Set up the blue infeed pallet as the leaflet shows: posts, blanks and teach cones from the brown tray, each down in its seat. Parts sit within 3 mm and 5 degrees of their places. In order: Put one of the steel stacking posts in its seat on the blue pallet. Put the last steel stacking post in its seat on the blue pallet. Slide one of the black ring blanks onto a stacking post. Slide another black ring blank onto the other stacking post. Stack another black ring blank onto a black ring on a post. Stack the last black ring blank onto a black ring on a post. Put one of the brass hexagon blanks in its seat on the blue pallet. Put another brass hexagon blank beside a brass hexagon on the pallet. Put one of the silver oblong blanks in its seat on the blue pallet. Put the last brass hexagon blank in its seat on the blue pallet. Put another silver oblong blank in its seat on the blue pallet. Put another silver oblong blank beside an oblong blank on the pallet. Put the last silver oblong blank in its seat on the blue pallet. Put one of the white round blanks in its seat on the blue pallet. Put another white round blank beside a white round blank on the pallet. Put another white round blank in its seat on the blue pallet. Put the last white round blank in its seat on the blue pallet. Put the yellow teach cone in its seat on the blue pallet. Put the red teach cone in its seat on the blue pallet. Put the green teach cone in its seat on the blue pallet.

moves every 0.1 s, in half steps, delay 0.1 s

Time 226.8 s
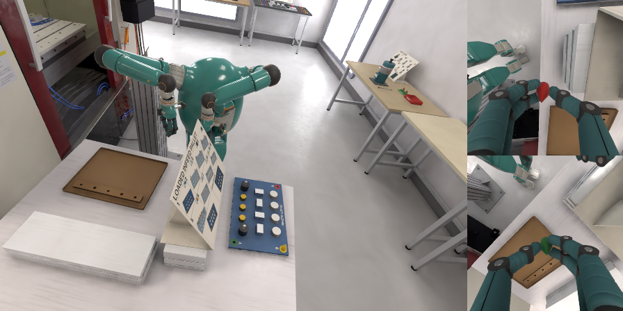C542 R452673468500600500565500424010t500486645i512512646m488513646e385612501 L495693482500600501483501401010t500513645i512485646m488488646e558609510

B489529516
B489526515
Li500511496 B491524514
B492521512
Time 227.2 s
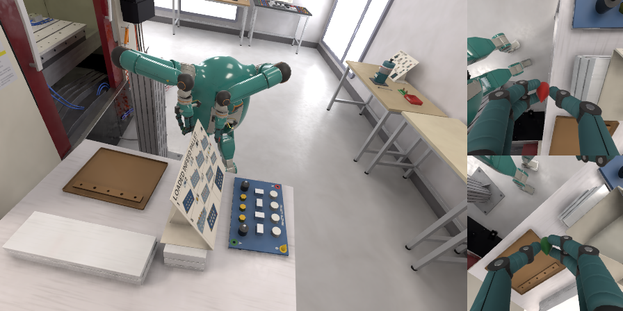C542 R468673475500600500569500427010t500486645i512512646m488513646e399612505 L510693491500600501488501401010t500513645i512485646m488488646e572609522

B493518510
B494514508
B496511507
B497508505
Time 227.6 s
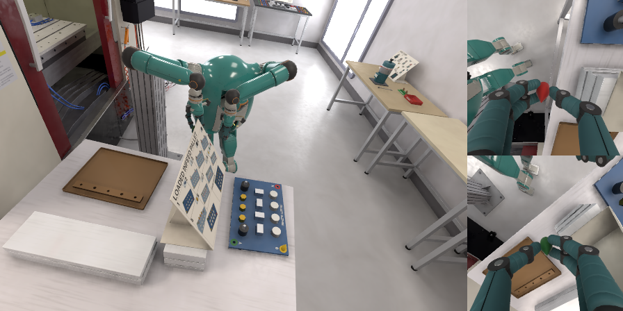C542 R478673480500600500571500430010t500486645i512512646m488513646e408612507 L519693497500600501492501400010t500513645i512485646m488488646e580609530

hold
B501502502
B509505507
B519511516
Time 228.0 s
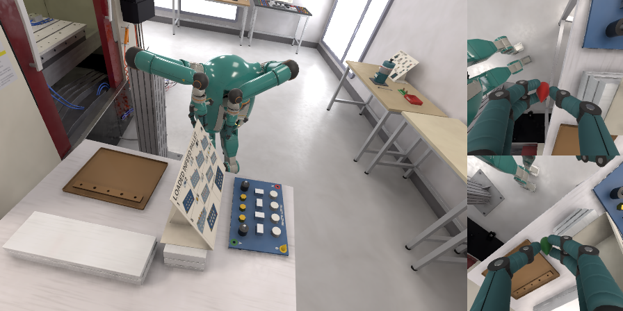C542 R481673481500600500572500430010t500486645i512512646m488513646e411612508 L522693499500600501493501400010t500513645i512485646m488488646e582609533

B530517525
B539523533
B546528539
B551531544
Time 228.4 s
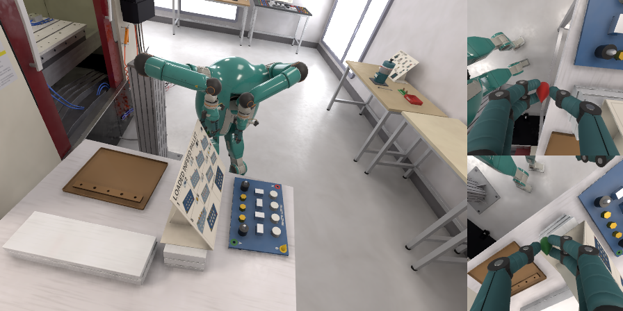C542 R499673471500600500576500436010t500486645i512512646m488513646e427612493 L539693492500600501499501400010t500513645i512485646m488488646e597609529

B554532547
B556533548
B556533548
B553532545
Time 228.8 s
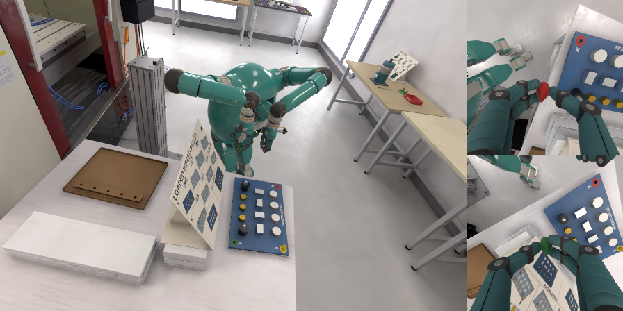C542 R538673455500600500585500447010t500486645i512512646m488513646e464612466 L575693480500600501513501401010t500513645i512485646m488488646e627609526

B548529541
B541525536
B533520530
B524514521
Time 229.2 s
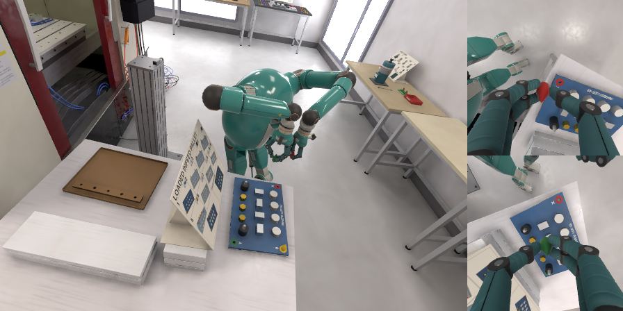C542 R576673445499600500591501458010t500486645i512512646m488513646e501612447 L609693475499600501526501403010t500513645i512485646m488488646e655609527

L494498502499500498500 B514508512
hold
hold
hold
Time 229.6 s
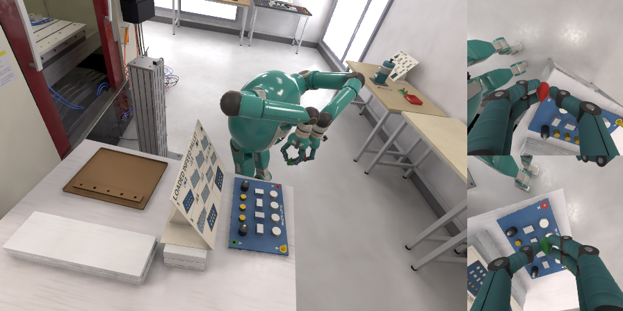C542 R589673443499600500592501462010t500486645i512512646m488513646e513612442 L621693474499600500530500405010t500513645i512485646m488488646e664609528

hold
L504502500
hold
hold
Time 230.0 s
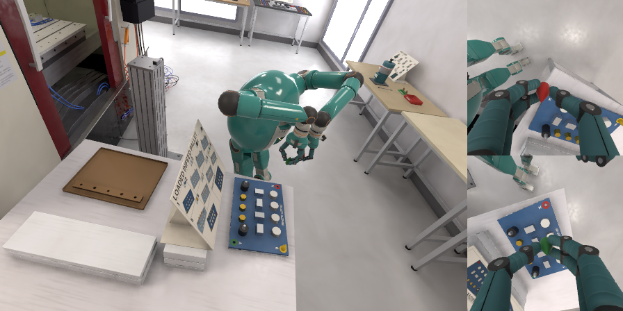C542 R588674443500600500592500462010t500486645i512512646m488513646e513612442 L620693474500600500530500404010t500513645i512485646m488488646e663609528

Lt500492497i500512495m500503499
hold
hold
R493506488500504500500 L490506492t500491496
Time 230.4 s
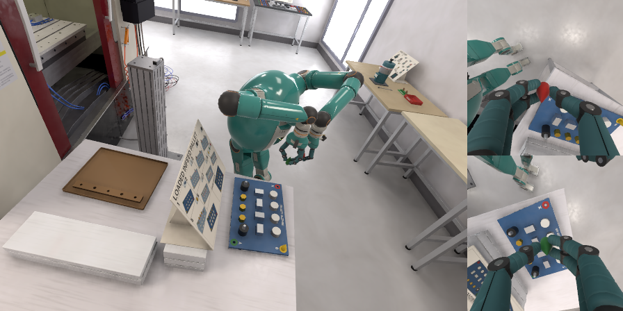C542 R588673443500600500592500462010t500486645i512512646m488513646e513612442 L619693475500600500530500404010t500513645i512485646m488488646e663609528

R480512475500510500500 L478516483
R464524454500518500500 L457528470
R452534436500524500500 L440538458502502499500
R444538427500528500500 L430546450t500490496i500512495m500504499
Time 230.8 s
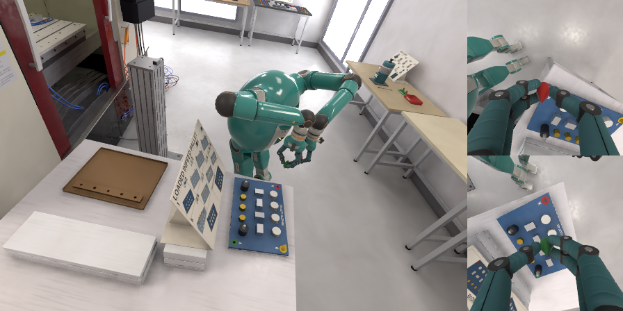C542 R583676438500600500589500455010t500486645i512512646m488513646e509615443 L615696471500600500530500404010t500513645i512485646m488488646e659612524

R442538423499528498500 L430550450499502498500i500513495
R442540423499528498500 L439562456499502498500t500489495
R442540423498530501500 L450574463
R441540421498530501500 L468584475
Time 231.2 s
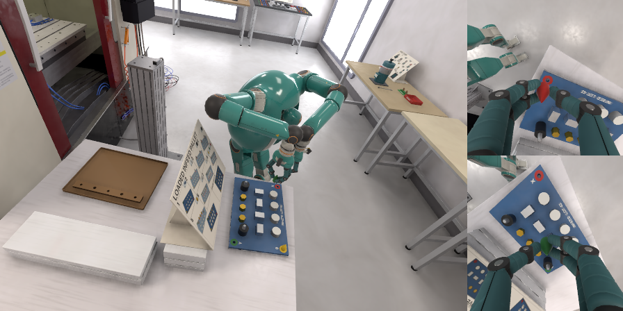C542 R571685421500600500578500437010t500486645i512512646m488513646e500620446 L600708460501600502528501404010t500513645i512485646m488488646e643624515

R444538422499528498500 L485584488
R444540422499528498500 L495568496
R442540423498530501500 L499542498
R441540421498530501500 L500520500
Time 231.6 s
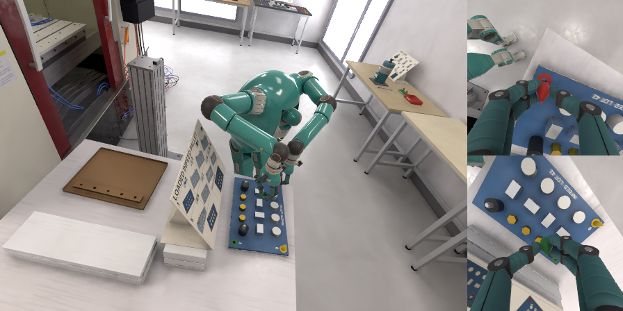C542 R558693404501600500562500422010t500486645i512512646m488513646e497623447 L596725457501600501528501404009t500513645i512485646m488488646e636637511

R441540421497528499500
R441540421497528499500
R445542424500528500500e530502481
R449554431500526500500e538506474
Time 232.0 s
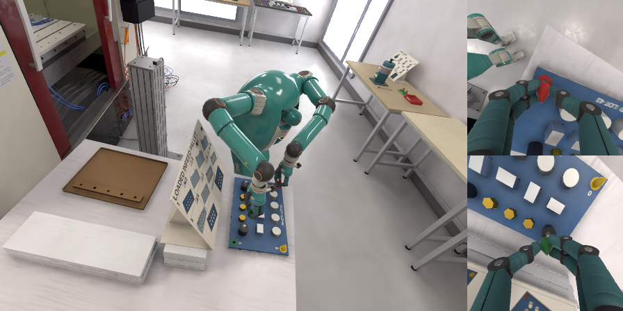C542 R544702387500600499544499410010t500486645i512512646m488513646e500624445 L596727457501600501528501404009t500513645i512485646m488488646e635639511

R457566440497522499500e541512472
R469584463498516501500
R485586481498508501500
R494572494
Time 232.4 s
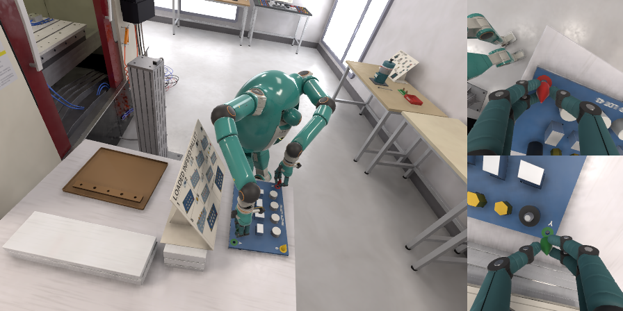C542 R535716375500600499529499404010t500486645i512512646m488513646e509627439 L596727457501600501528501404009t500513645i512485646m488488646e635639511

R499546498e506526491
R501522502e499512498
Re498502501
Rt500513495i500490497
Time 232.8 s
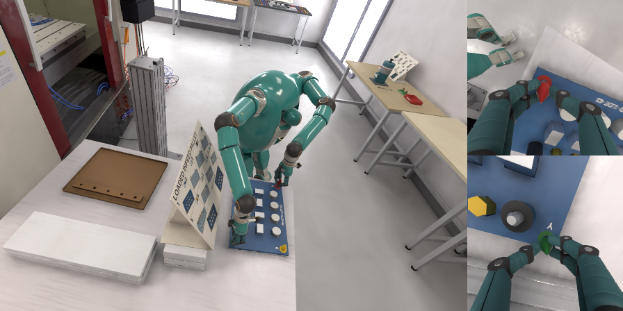C542 R534728374500600499528499404010t500486645i512512646m488513646e512632436 L596727457501600501528501404009t500513645i512485646m488488646e635639511

hold
hold
hold
R499502498498500494500t500509496i500492497m500493497 L498510501503500501500
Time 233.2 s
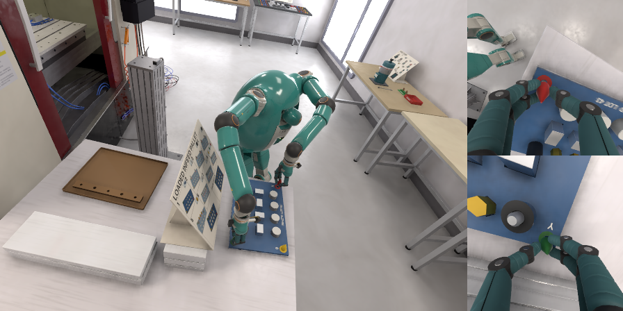C542 R534728375500600499528499404010t500486645i512513647m488513646e511632436 L596727457501600501528501404009t500513645i512485646m488488646e635639511

R498504497498500489500t500508496i500493497m500494497 L497520499504500502500
R496510498497500492500 L497522499
R499514498m500494498 L499518498
R500516500 L500518500
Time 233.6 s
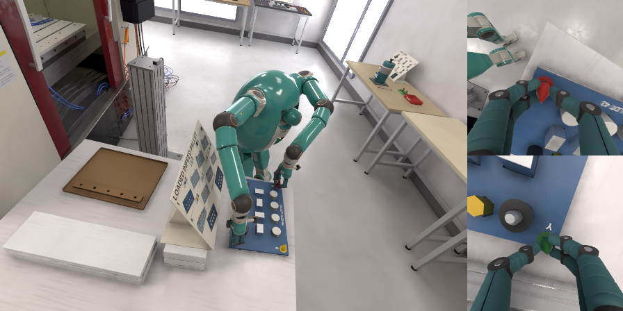C542 R534729374505600498528496404010t500485645i512513647m488513646e510632437 L596730457500600503528503404009t500513645i512485646m488488646e634642511

R500516500 L500516500
R500512500 L500510500
Rt500509497 L498508501t500491496i500514494m500505498
Rt500511496i500492497m500493497
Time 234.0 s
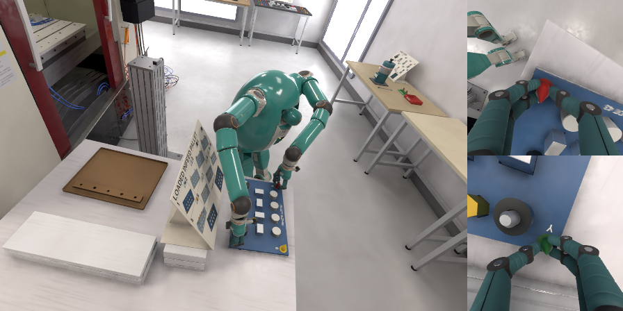C542 R534731374505600497528496404010t500485644i512512646m488513646e511634436 L596733457500600502528502404009t500513644i512485646m488488646e634644511

Rt500512496i500490497m500492497
Rt500510497i500492498m500493498 Lt500493498i500510496m500503499
R499504498t500503499i500497499m500498499 Lt500497499i500504499m500501500
R499502498t500499500i500501500m500501500 L500506500t500501500i500499500m500499500
Rt500498500i500502500m500502500 Lt500502500i500498500m500498500
R499500498t500497500i500503500m500504500 L500504500t500504500i500497500m500497500
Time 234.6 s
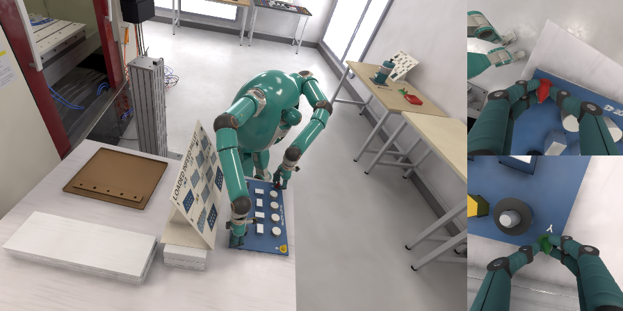C542 R534732374505600497528496404012t500484645i512514647m488514646e511634436 L596733457500600503528502404011t500513644i512484646m488487646e634644511

R500488500t500497500i500503500 L498490501m500497500
R500472500 L498474501
R500450500t500500499i500502499m500502500 L502450499
R502434499502500503500t500499500i500503500m500502500 L500432500m500498500
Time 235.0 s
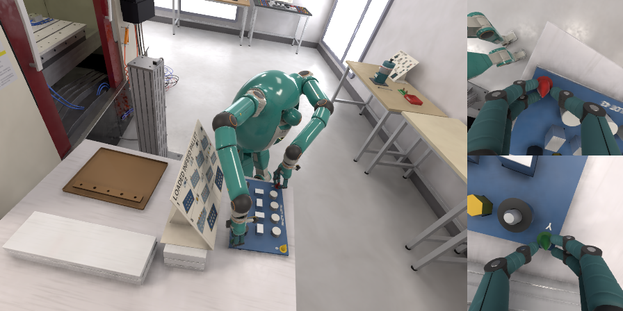C542 R534728374505600497528496404018t500481645i512517647m488517646e510632437 L595729457500600503528502404017t500517644i512482646m488484646e634642511

R502418499503500505500 L502414499497500499500t500502501m500497500
R502410499504500507500 L500406500m500497501
R500408500504500507500t500499501 L500404500t500503502i500499501
R500416500 L500412500500500500500t500502501
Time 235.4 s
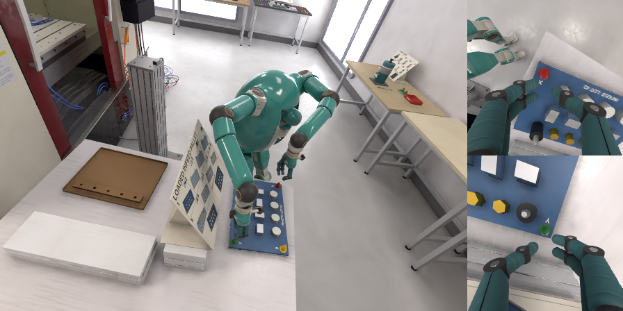C542 R534709374502600499528499404021t500481645i512519647m488519646e506628440 L596710457501600501528501404020t500519645i512481646m488482646e637630513

R499436498 L502434499
R499462498 L500460500
R500482500 L499482498
L499494498
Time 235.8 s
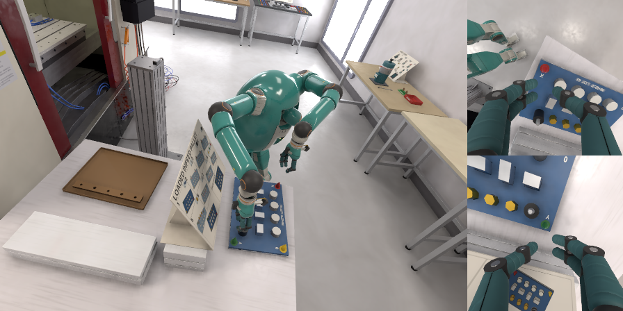C542 R534697374501600500528500404022t500480646i512519647m488519646e505625442 L595698457501600501528501404022t500520646i512480647m488481647e638622515

hold
hold
hold
hold
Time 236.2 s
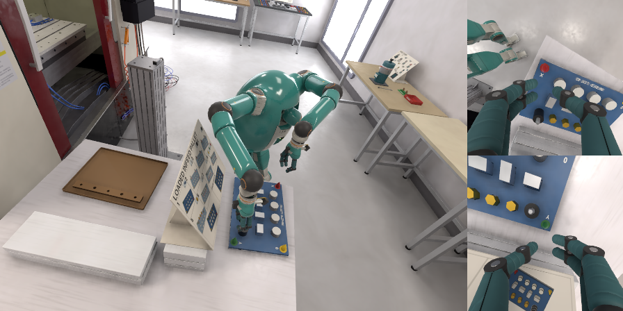C542 R534697374501600500528500404022t500480646i512519647m488519646e504625442 L595697457501600501528501404022t500520646i512480647m488481647e638622515

hold
L500502500
hold
hold
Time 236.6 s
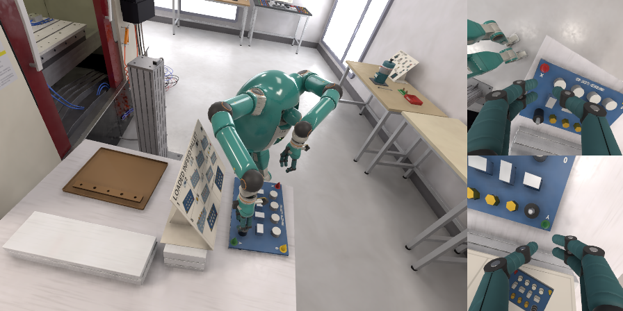C542 R534697374501600500528500404022t500480646i512519647m488519646e504625442 L595697457501600501528501404022t500520646i512480647m488481647e637622515

hold
hold
hold
hold
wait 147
done
